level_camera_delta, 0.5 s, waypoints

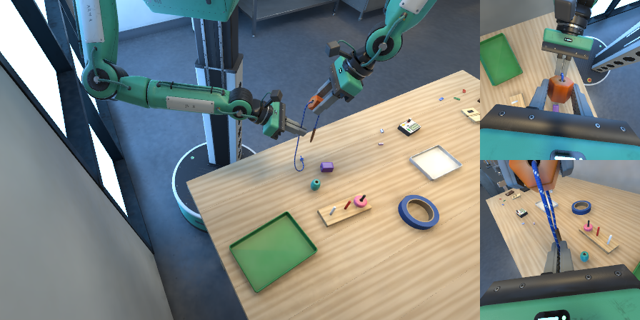R 188 607 563, 90 42 -10, -11 0 -99, 3. L 210 499 561, -49 87 1, 7 3 100, 39. Camera 816, 0 80 60, 100 0 0

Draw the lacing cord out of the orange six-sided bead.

R496494501500500500497 L500503500500500505490
